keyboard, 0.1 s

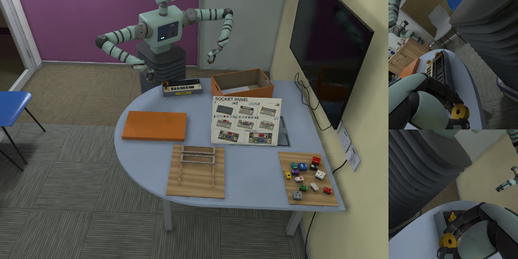R -298 1288 1902, 0 100 0, 68 0 73, 16, tips 13 24 104, 20 53 105, 5 53 105. L 155 1288 2164, 0 100 0, 89 0 46, 16, tips 12 -23 104, 20 -52 106, 5 -50 105. Base. Camera 1419, 1 68 73, 100 -2 0

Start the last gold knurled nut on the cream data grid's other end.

R> x15 L> a8 f2 s11 q3 x15
